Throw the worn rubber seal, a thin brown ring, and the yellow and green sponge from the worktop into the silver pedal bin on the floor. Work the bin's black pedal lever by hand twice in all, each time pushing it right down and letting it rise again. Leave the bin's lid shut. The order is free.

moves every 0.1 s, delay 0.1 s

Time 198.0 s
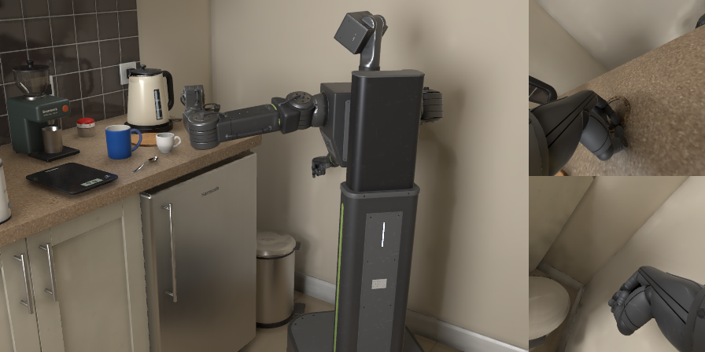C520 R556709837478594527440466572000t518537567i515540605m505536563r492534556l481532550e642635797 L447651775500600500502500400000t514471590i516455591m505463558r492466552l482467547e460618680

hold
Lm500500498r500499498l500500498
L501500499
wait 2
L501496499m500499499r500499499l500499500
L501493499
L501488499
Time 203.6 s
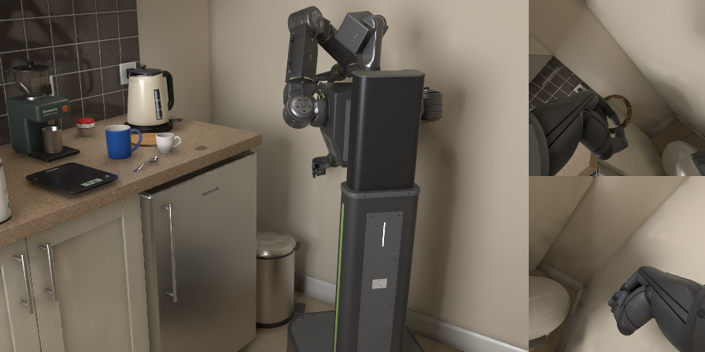C520 R557709837478594527440465572000t518537567i515540605m505536563r492534556l481532550e642635797 L556620819475595518578530445000t515471591i516455591m505462554r492465548l482465544e537547753

R500518499e499519500 L499518499t501495497i501503499e500521501
R500524499e499525500 L500524499e501526502
R500530499e498530499 L500530499e501529503
R500532499e498532498 L500532499e502530504
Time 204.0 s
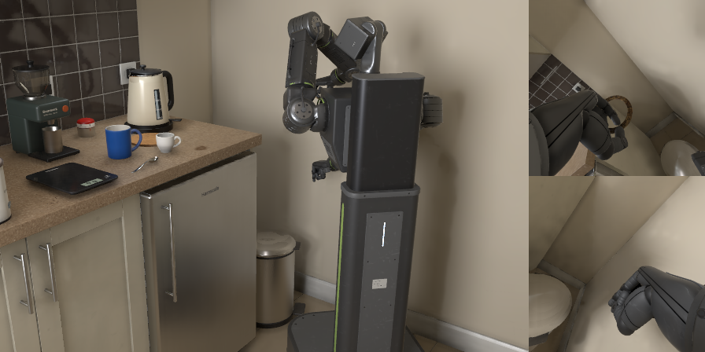C520 R557715837478594527440466572000t518537567i515540605m505536563r492534556l481532550e642640797 L556626819475595518578530445000t515471591i516455592m505462554r492465548l482465544e537553753

R500530500e498531499 L500530498e501529503
R500528500e499529499 L500528498e500528502
R499525499e499527500 L500525498e500527501
R499525499e499527500 L499525499e500527501
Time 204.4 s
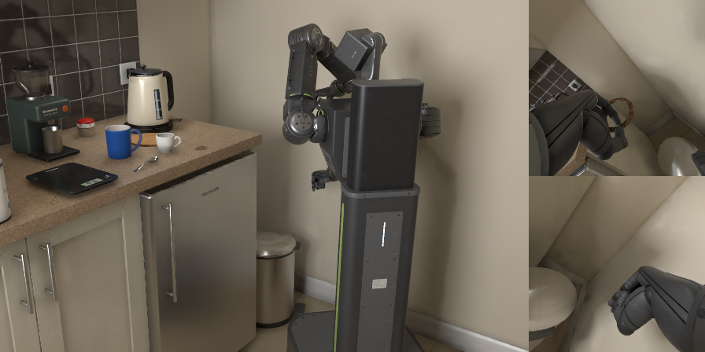C520 R557725837478594526440466572000t518537567i515540605m505536563r492534556l481532550e642650797 L556636819475595518578530445000t515471591i516455592m505462554r492465548l482465544e537562753

R500524499e499526500 L499524499e500527501
R500525499e499526500 L499526499e500528502
R500525500e500526500 L500525499e500528501
R500526499e499527500 L500526499e500528501
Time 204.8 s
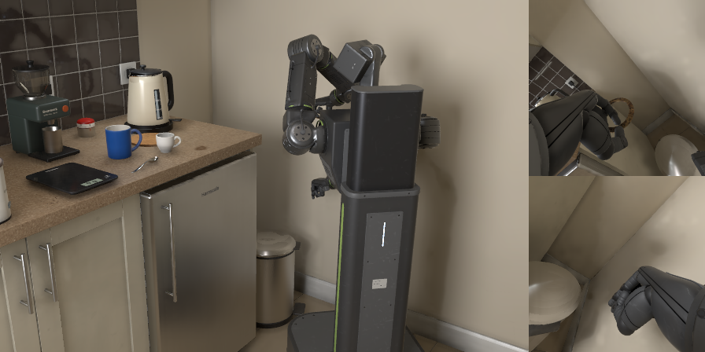C520 R556734837478594527440466572000t518537567i515540605m505536563r492534556l481532550e642659797 L556645819475595518578530445000t515471591i516455592m505462554r492465548l482465544e537571753

R500526500e499527500 L500526499e501528501
R500526499e499527500 L500527499e501528502
R500526499e499527500 L500526499e500528502
R500525499e500527500 L500525499e500528501
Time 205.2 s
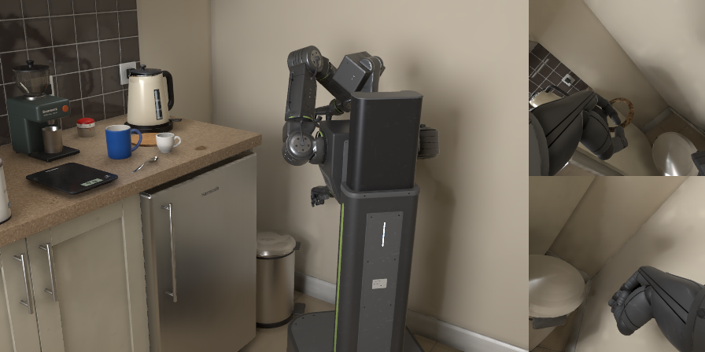C520 R557743837478594527440465572000t518537567i515540605m505536563r492534556l481532550e642668797 L556654819475595518578530445000t515471591i516455592m505462554r492465548l482465544e537580753

R500526499e500527500 L499525499e500528501
R500526500e499528500 L499526499e500528501
R500526500e499527500 L499526499i500504497e500528501
R500526499e499527500 L500526499e500528501
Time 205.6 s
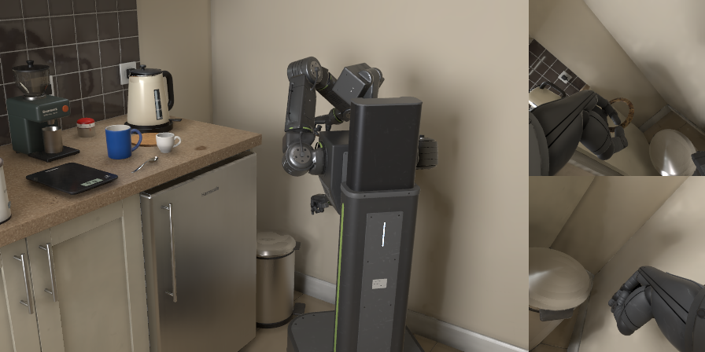C520 R557752837478594527440465572000t518537567i515540605m505536563r492534556l481532550e642677797 L556663819475595518578530445000t515471591i516455592m505462554r492465548l482465544e537589753

R500523499e500525501 L500523499e500527500
R500518499e501521502 L500519499e499525499
R500512500 L500512499e499517499
hold
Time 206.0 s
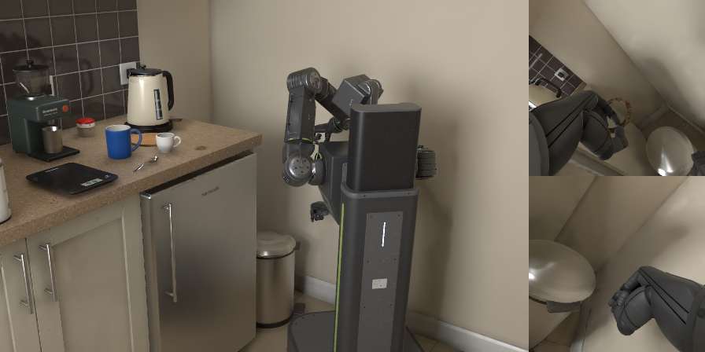C520 R557760837478594527440465572000t518537567i515540605m505536563r492534556l481532550e642685797 L556671819475595518578530445000t515471591i516455592m505462554r492465548l482465544e537598753

hold
R500500499
hold
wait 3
R499503499e499504500 L499503499e500504501
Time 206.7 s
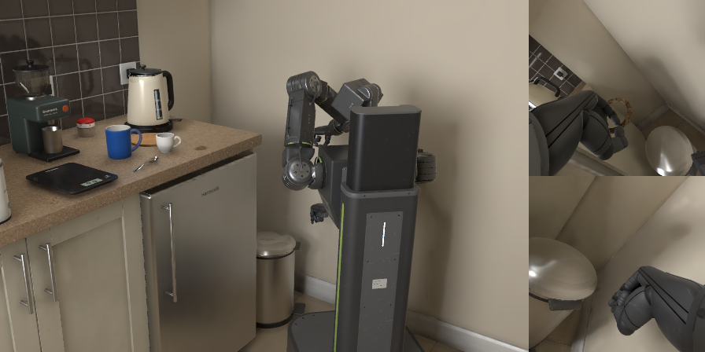C520 R557761837478594527440465572000t518537567i515540605m505536563r492534556l481532550e642687797 L556673819475595518578530445000t515471591i516455592m505462554r492465548l482465544e537600753

R499507499e499508500 L499507499e500509501
R500512499e499513500 L499512499e500514501
R500516500e500517500 L500516499e500518501
R500521500e500522500 L500521499e500523502
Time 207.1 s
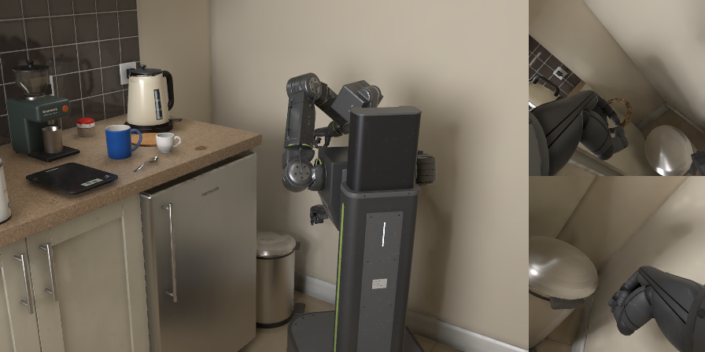C520 R556763836478594527440466572000t518537567i515540605m505536563r492534556l481532550e642689797 L556675819475595518578530445000t515471591i516455592m505462554r492465548l482465544e537602753

R500526500e499527499 L500526499e501527502
R500531499e499531499 L500531499e501530503
R500533499e498533498 L500533499e501531504
R500531499e499531499 L500531499e501530503
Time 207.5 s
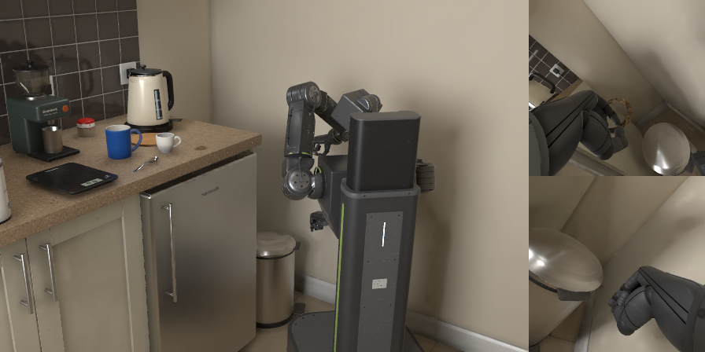C520 R557772837478594527440466572000t518537567i515540605m505536563r492534556l481532550e642697797 L556683819475595518578530445000t515471591i516455592m505462554r492465548l482465544e537610753

R500529500e499530499 L500529499e501529502
R500527500e499528500 L499527499e501528501
R500525500e500527500 L499526499e500528501
R500525499e500527500 L500526499e500528501
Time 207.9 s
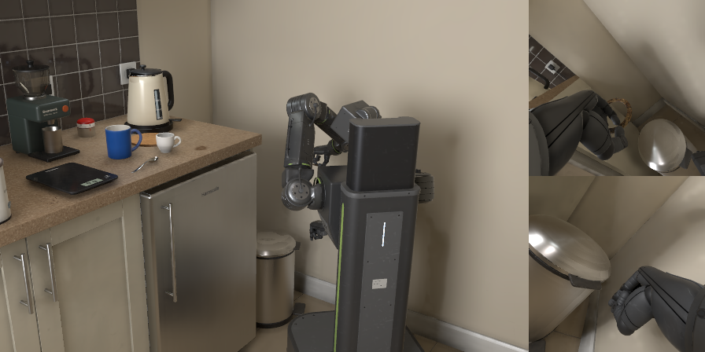C520 R557782837478594527440466572000t518537567i515540605m505536563r492534556l481532550e642707797 L556693819475595518578530445000t515471591i516455592m505462554r492465548l482465544e537619754

R500526500e500528500 L500527499e500528502
R500526499e499527500 L500526499t500496498i501505497e500528502
R500526500e499527500 L500525499e500527501
R500525499e499526500 L500524499e500527501
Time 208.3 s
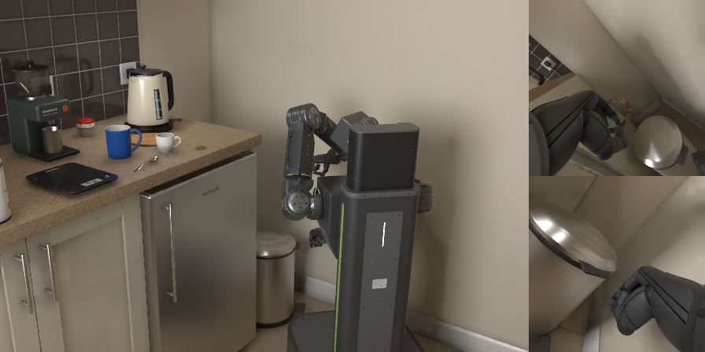C520 R557791837478594527440466572000t518537567i515540605m505536563r492534556l481532550e642716797 L556702819475595518578530445000t515471591i516455592m505462554r492465548l482465544e537628754

R500526500e499527500 L500526499e500527501
R500526500e499527500 L499526499e500528501
R500527500e499528500 L499528499e500529501
R500526499e500528500 L499526499e500529501
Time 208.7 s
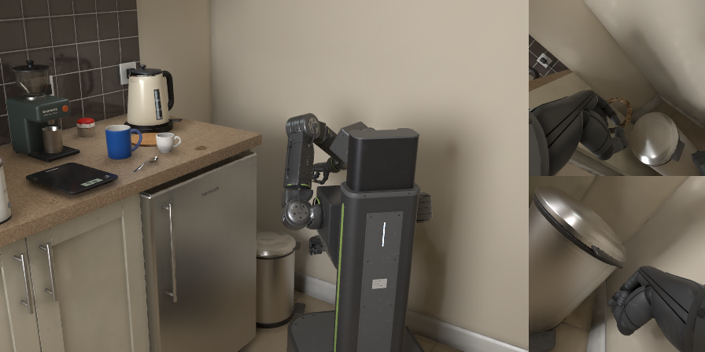C520 R557800837478594527440465572000t518537567i515540605m505536563r492534556l481532550e642725797 L556711819475595518578530445000t515471591i516455592m505462554r492465548l482465544e537637754

R500527499e500528500 L500527499e501529501
R500527500e499529500 L500527500e501529502
R500527500e499528500 L500527500e501528501
R500526500e499528500 L500527499e500528502
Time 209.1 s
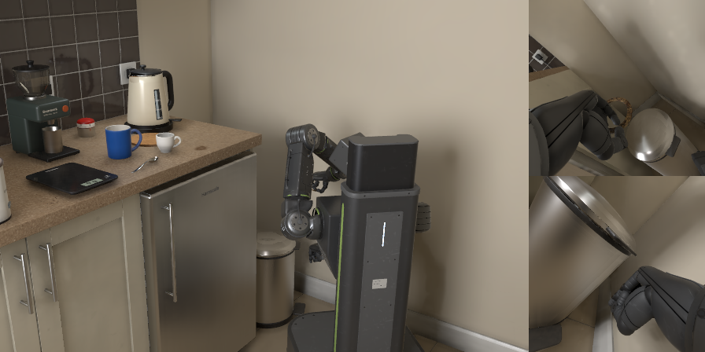C520 R557809837478594527440465572000t518537567i515540605m505536563r492534556l481532550e642734797 L556720819475595518578530445000t515471591i516455592m505462554r492465548l482465544e537646753

R500525499e500526500 L500525499e500527501
R500525499e500526500 L500525499e500527501
R500526500e499527500 L500526499e500528501
R500527500e499528500 L500527499e500528501
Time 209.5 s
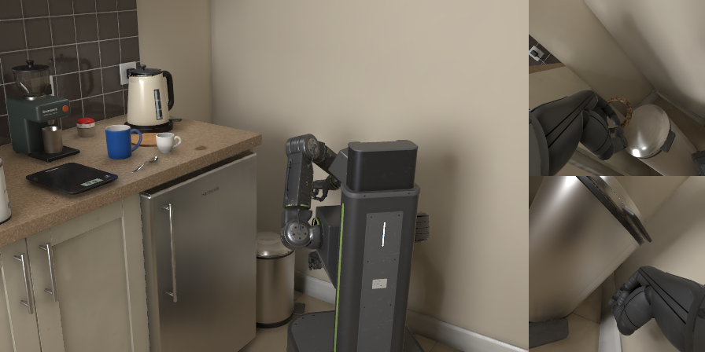C520 R557818836478594527440465572000t518537567i515540605m505536563r492534556l481532550e642743797 L556729819475595518578530445000t515471591i516455592m505462554r492465548l482465544e537655754

R500527500e499528500 L500527499e500528501
R500526499e500527500 L499526500e500528501
R500526499e500528500 L499526500e500528501
R500526500e500527500 L500526500e500528501
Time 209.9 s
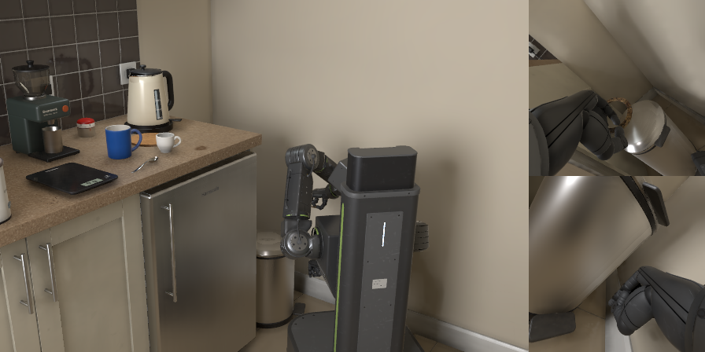C520 R557827837478594527440465572000t518537567i515540605m505536563r492534556l481532550e642752797 L556738819475595518578530445000t515471591i516455592m505462554r492465548l482465544e537664754

R500525500e500527500 L500525499e500527500
R500522500e500524501 L500522499e500526499
R500518500e501520502 L500518499e499524498
R500513500e500515501 L500513499e499518499
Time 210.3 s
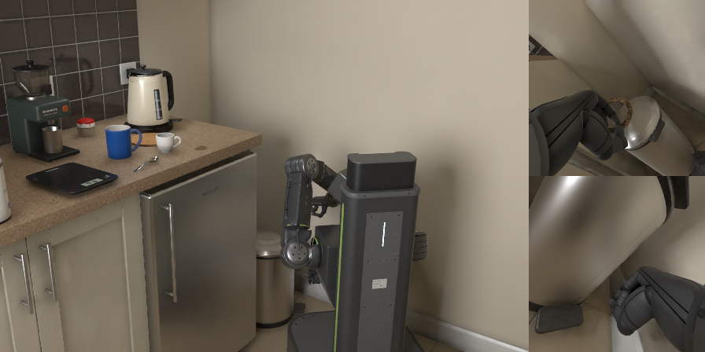C520 R557836837478594527440466572000t518537567i515540605m505536563r492534556l481532550e642761797 L556747819475595518578530445000t515471591i516455592m505462554r492465548l482465544e537673753

R500508499 L500508499e500511500
hold
hold
hold
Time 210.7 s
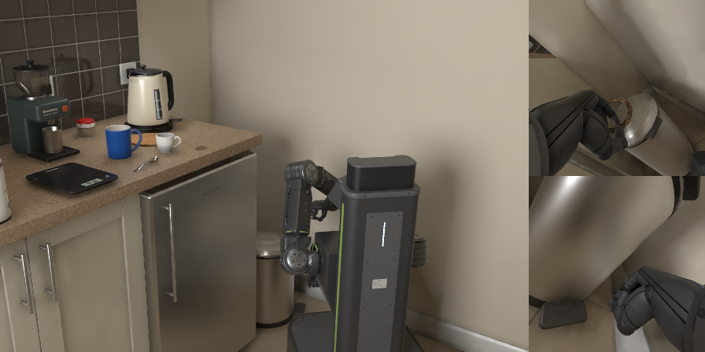C520 R557839836478594527440465572000t518537567i515540605m505536563r492534556l481532550e642765797 L556750819475595518578530445000t515471591i516455591m505462554r492465548l482465544e537678753

R499500500
hold
hold
R495509499
R490518498
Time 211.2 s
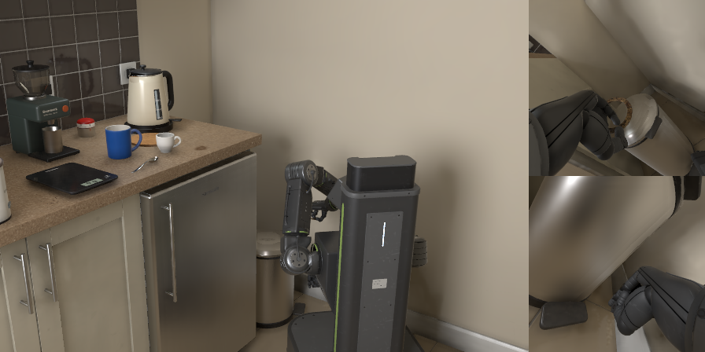C520 R556839836478594527440466572000t518537567i515540605m505536563r492534556l481532550e642765797 L556751819475595518578530445000t515471591i516455591m505462554r492465548l482465544e537678753

R484530497
R482536497
R482540497e470531485
R485540498
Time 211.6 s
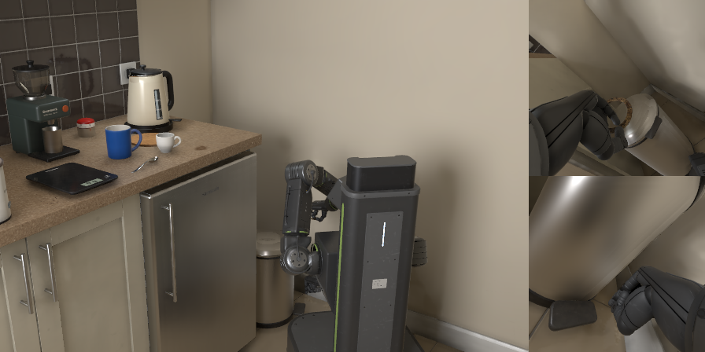C520 R552847836478594526440466572000t518537567i515540605m505536563r492534556l481532550e637772795 L556751819475595518578530445000t515471591i516455591m505462554r492465548l482465544e537678753

R489535499
R493530499
R496524499
R498521499
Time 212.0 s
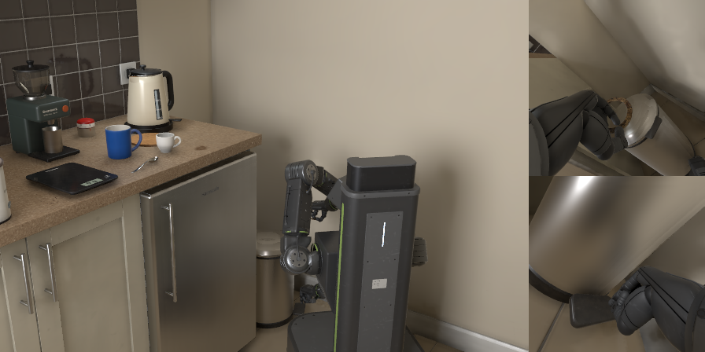C520 R548860836478594526440466572000t518537567i515540605m505536563r492534556l481532550e628781789 L556751819475595518578530445000t515471591i516455591m505462554r492465548l482465544e537678753

R500518500
R500516500
R501516499
R501520499i499502501
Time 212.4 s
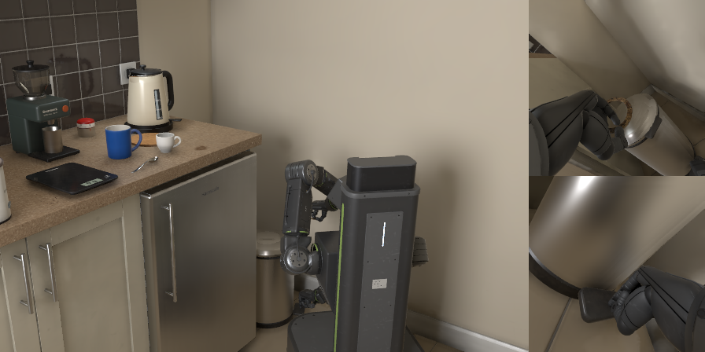C520 R547865836477594527440465572000t518537567i515539604m505536563r492534556l481532550e625785786 L556750818475595518578531445000t515471591i516455591m505462554r492465548l482465544e537678753

R501522499
R502522499
R502520499
R502516499
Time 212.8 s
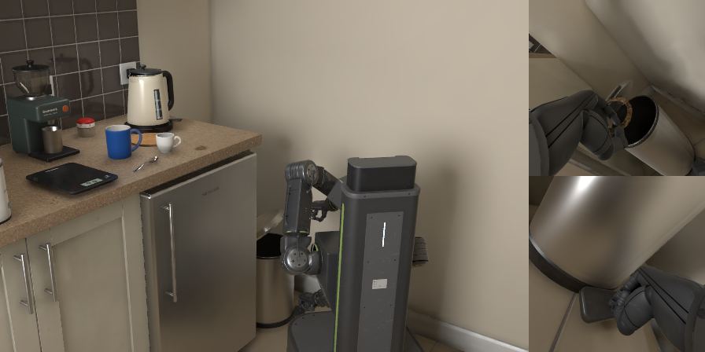C520 R547869836477594527440465572000t518537567i515539604m505536563r492534556l481532550e623789782 L556751818475595518578531445000t515471591i516455591m505462554r492465548l482465544e537678753

R502513499i499503501 Lt499496498
R502509500i499503501
R502509500
hold
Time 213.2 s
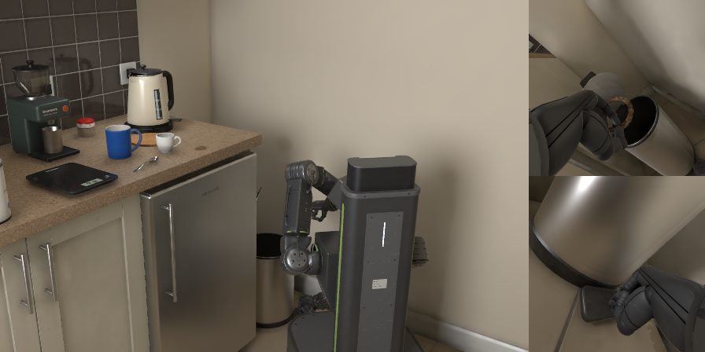C520 R547872835477594527440465572000t518537567i515539604m505536563r492534556l481532550e621791780 L556750818475595518578531445000t514471591i516455591m505462554r492465548l482465544e537678753

hold
Ri499504501
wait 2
Ri499505502 L492503506e492504505
L483507512e485508511
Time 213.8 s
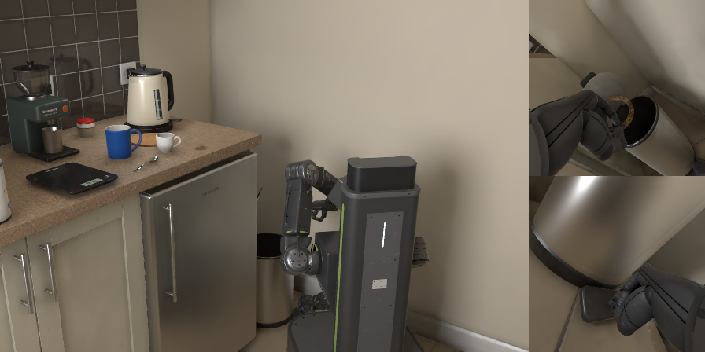C520 R547872836477593527440465572000t518537568i515539604m505536563r492534556l481532550e621791780 L556750818475595518578531445000t514471591i516455591m505462554r492465548l482465544e537678753

L474512519e479512515
L468516524
L462520527
L459524529500500501500
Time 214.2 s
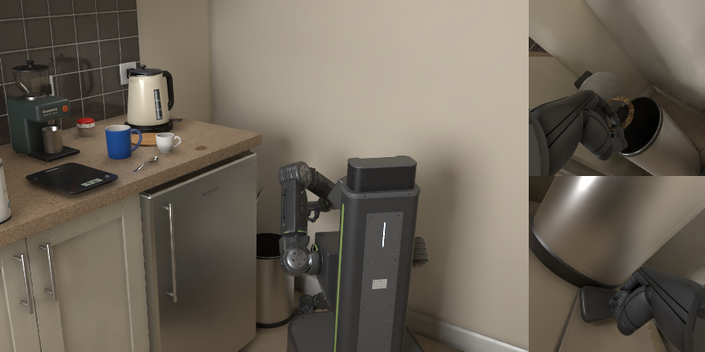C520 R547872836477593527440464572000t518537567i515539604m505536563r492534556l481532550e621791780 L547754825475595517578530445000t514471591i516455591m505462554r492465548l482465544e531681757

Ri499504501 L458530528
L460536526e478524520
L463542522e478527521
L467546517e474533522
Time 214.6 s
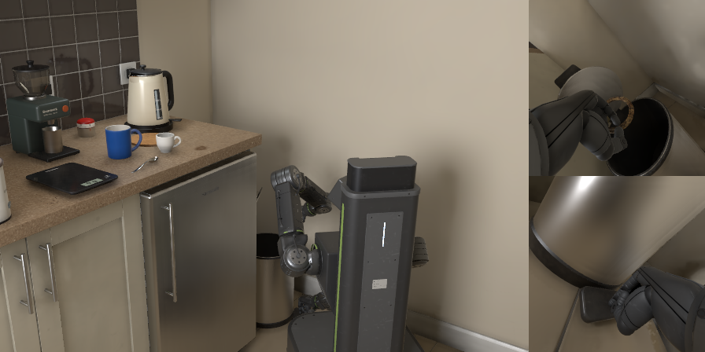C520 R547872836477593527440464572000t518537567i515540604m505536563r492534556l481532550e621791780 L534764834474595517578531445000t514471591i516455591m505462554r492465548l482465544e524687763

Ri499505501 L473545512e478532520
Ri499504501 L479543508e479532517
L485536504e482529514
Ri499505502 L490529502
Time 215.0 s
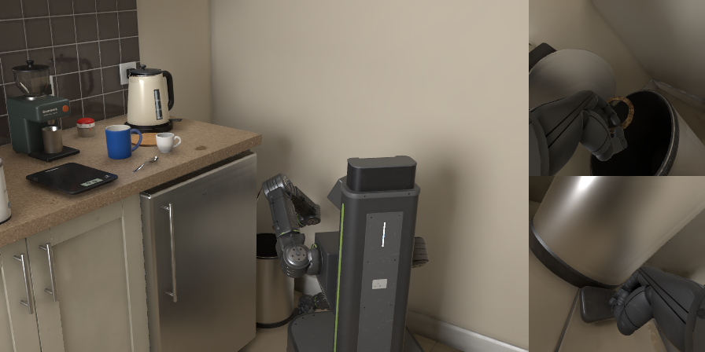C520 R547872836477593527440464572000t518537567i515540604m505536563r492534556l481532550e621791780 L525779838474595517578531445000t514471591i516455591m505462554r492465548l482465544e517698770

Ri499503502 L494518501
Ri499504502
Ri499503501
Ri499505501
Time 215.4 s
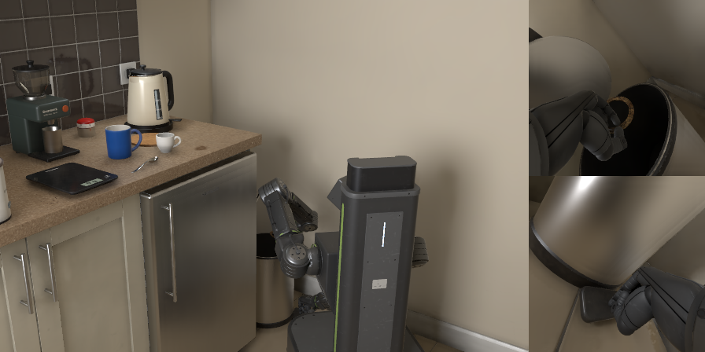C520 R547872836477594527440465572000t518537567i515539604m505536563r492534556l481532550e621791780 L523785838474595517578531445000t514471591i516455591m505462554r492465548l482465544e513704773

hold
Ri499503501
Ri499505502
Ri499503501 L500501500
